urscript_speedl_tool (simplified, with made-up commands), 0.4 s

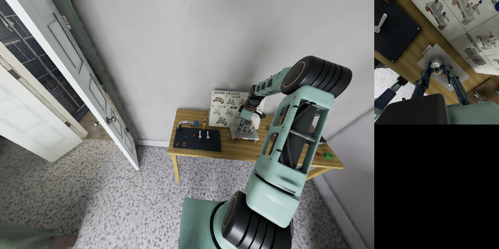R 361 643 550, 0 100 1, 58 -1 81, 38. Base. Camera 739, 0 75 67, 100 0 0

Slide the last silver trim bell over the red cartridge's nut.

speedl(in_tool([0.000, 0.000, 0.002, 0.00, 0.00, 0.00]), a=5)
rq_move(152)
set_base([0.000, 0.000, 0.000])
